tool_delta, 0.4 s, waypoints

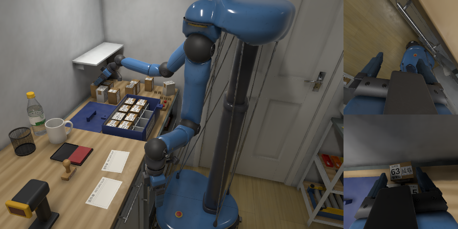R -456 708 1506, -71 70 6, 9 0 100, 81. L -20 758 624, 0 100 0, -38 0 93, 94. Base. Camera 1639, 3 53 85, 100 -6 0

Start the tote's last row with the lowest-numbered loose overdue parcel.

R500501525499499501500 L500500500 B500500500
